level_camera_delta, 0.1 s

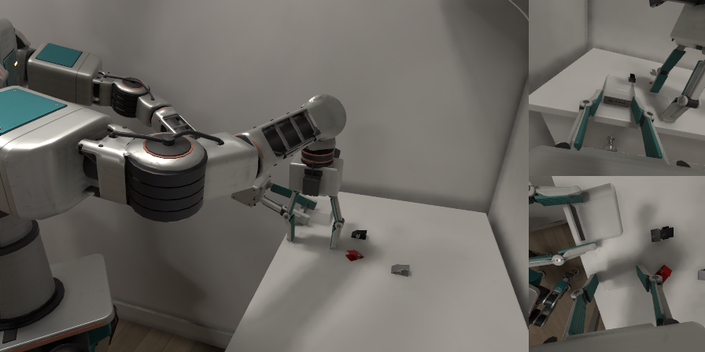R 104 468 694, 0 100 0, 95 0 -33, 83. L 101 467 808, 90 31 -31, -32 0 -95, 63. Camera 485, 0 42 91, 100 0 0

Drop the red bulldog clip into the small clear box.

R500497500 L500500500500500500491
